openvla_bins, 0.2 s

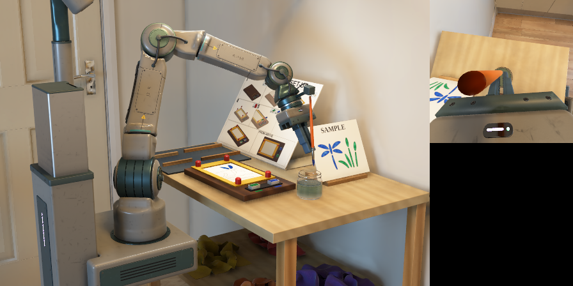R 264 15 1851, 37 92 -12, -70 20 -69, 6. Base. Camera 631, -1 -97 -25

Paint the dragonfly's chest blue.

128 128 128 128 128 128 0 128 128 128
